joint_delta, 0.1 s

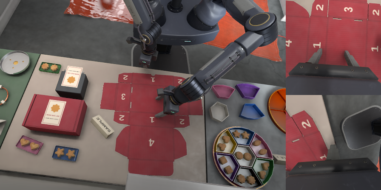R joints 7 31 16 130 -55 35 -16, 335 -170 33, 0 0 -100, -95 30 0, 0. L joints -5 74 33 66 -36 49 -53, 549 -117 18, -3 -42 -91, -100 8 0, 75. Torso joints 383. Base. Camera 860 -251 811, -42 7 -90, 2 100 7

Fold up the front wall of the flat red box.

R501498502499503502497501 L500504499504499495501501 B500500500
